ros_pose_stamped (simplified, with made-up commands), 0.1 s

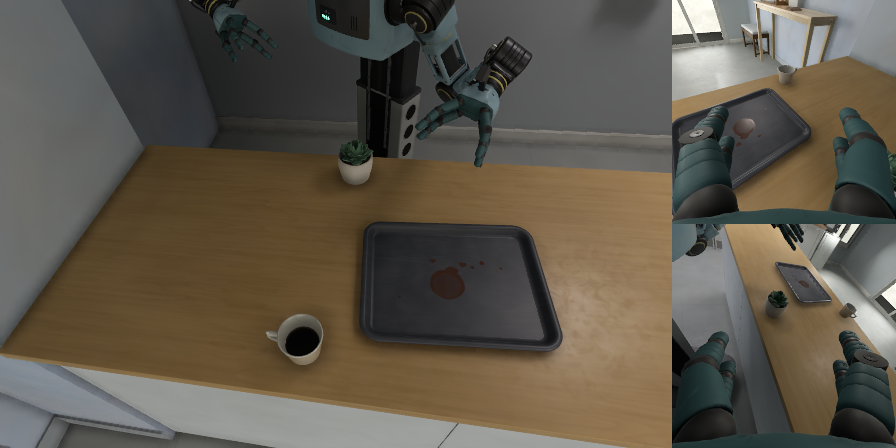R 346 -95 263, 1 86 -50, 91 20 37, 112, tips 19 -66 131, 19 66 131, -19 66 131, -19 -66 131. L 305 472 224, 92 3 -40, 6 -100 5, 112, tips 19 66 131, 19 -66 131, -19 -66 131, -19 66 131. Camera 889 745 716, -44 -47 -77, -69 73 -5
right_pose: {position: {x: 0.3462, y: -0.0955, z: 0.2629}, orientation: {x: -0.470, y: -0.728, z: -0.423, w: 0.264}}
right_gripper: {position: 0.1117}
right_thumb: {thumb_x: 0.0186, thumb_y: -0.0658, thumb_z: 0.1312}
right_index: {index_x: 0.0186, index_y: 0.0657, index_z: 0.1312}
right_middle: {middle_x: -0.0186, middle_y: 0.0657, middle_z: 0.1312}
right_ring: {ring_x: -0.0186, ring_y: -0.0657, ring_z: 0.1312}
left_pose: {position: {x: 0.3047, y: 0.4715, z: 0.2242}, orientation: {x: 0.836, y: 0.036, z: 0.547, w: 0.004}}
left_gripper: {position: 0.1117}
left_thumb: {thumb_x: 0.0186, thumb_y: 0.0661, thumb_z: 0.1310}
left_index: {index_x: 0.0186, index_y: -0.0662, index_z: 0.1310}
left_middle: {middle_x: -0.0186, middle_y: -0.0662, middle_z: 0.1310}
left_ring: {ring_x: -0.0186, ring_y: 0.0662, ring_z: 0.1310}

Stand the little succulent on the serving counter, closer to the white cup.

right_pose: {position: {x: 0.3417, y: -0.0624, z: 0.2491}, orientation: {x: -0.509, y: -0.718, z: -0.400, w: 0.255}}
left_pose: {position: {x: 0.3048, y: 0.4717, z: 0.2240}, orientation: {x: 0.836, y: 0.036, z: 0.548, w: 0.004}}
